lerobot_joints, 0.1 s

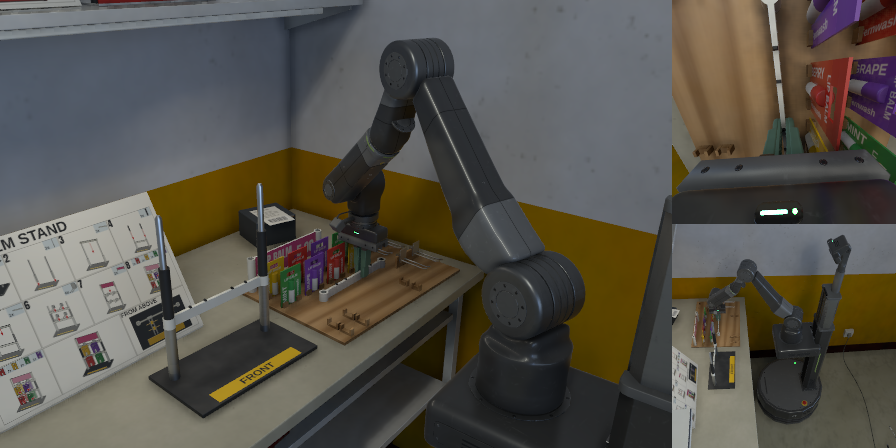R joints 18 51 83 0 46 74, 545 -224 27, 0 0 -100, 100 -3 0, 5. Torso joints 467. Base. Camera -225 885 708, 56 -73 -38, -79 -61 1
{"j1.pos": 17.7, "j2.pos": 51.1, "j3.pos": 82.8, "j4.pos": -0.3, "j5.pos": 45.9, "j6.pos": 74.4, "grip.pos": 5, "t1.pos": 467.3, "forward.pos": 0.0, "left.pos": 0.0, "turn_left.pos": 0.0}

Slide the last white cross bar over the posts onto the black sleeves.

{"j1.pos": 17.8, "j2.pos": 51.1, "j3.pos": 82.6, "j4.pos": -0.2, "j5.pos": 46.1, "j6.pos": 74.2, "grip.pos": 0, "t1.pos": 467.3, "forward.pos": 0.0, "left.pos": 0.1, "turn_left.pos": 0.0}
